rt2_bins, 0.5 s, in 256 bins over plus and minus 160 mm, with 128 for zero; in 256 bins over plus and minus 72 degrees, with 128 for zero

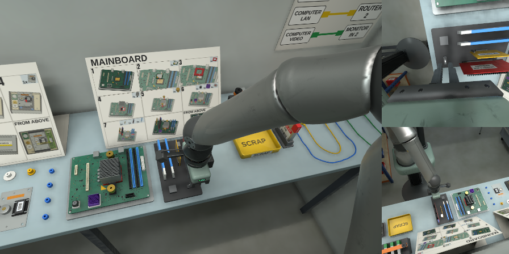R 416 141 56, 1 0 -100, 100 0 1, 14. Base. Camera 135 258 668, 60 -20 -78, -24 -97 6

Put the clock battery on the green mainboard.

0 128 127 102 128 127 128 223 128 128 128
